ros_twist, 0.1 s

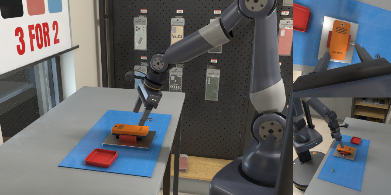R 468 171 100, 35 16 -92, 85 -48 24, 72. Camera -278 862 518, 68 -66 -32, -70 -72 0

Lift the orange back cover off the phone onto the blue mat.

twist: {linear: {x: 0.019, y: 0.053, z: -0.033}, angular: {x: 0.66, y: 0.28, z: -1.13}}
gripper: {position: 0.072}
